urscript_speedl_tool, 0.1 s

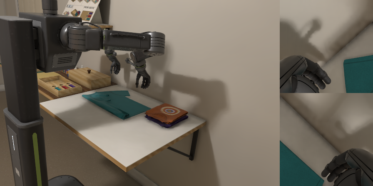R 31 454 1321, -18 97 -19, 67 26 70, 36, tips 13 15 104, 18 63 105, 3 64 105, -11 64 102, -23 66 92. L -153 455 1588, -18 97 -19, -67 -26 -70, 36, tips 13 -15 105, 17 -64 105, 3 -63 105, -11 -64 102, -23 -66 92. Base. Camera 1385, 2 35 94, 100 -7 0

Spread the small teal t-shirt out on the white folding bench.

speedl(in_tool([-0.024, 0.041, 0.042, -0.16, 0.00, 0.00]), a=5) # right
rq_move(141) # right
set_thumb([0.000, 0.000, 0.000]) # right
set_index([0.000, 0.000, 0.000]) # right
set_middle([0.000, 0.000, 0.000]) # right
set_ring([0.000, 0.000, 0.000]) # right
set_little([0.000, 0.000, 0.000]) # right
speedl(in_tool([0.029, -0.051, 0.042, 0.18, 0.00, 0.00]), a=5) # left
rq_move(142) # left
set_thumb([0.000, 0.000, 0.000]) # left
set_index([0.000, 0.000, 0.000]) # left
set_middle([0.000, 0.000, 0.000]) # left
set_ring([0.000, 0.000, 0.000]) # left
set_little([0.000, 0.000, 0.000]) # left
set_base([0.000, 0.000, 0.00])
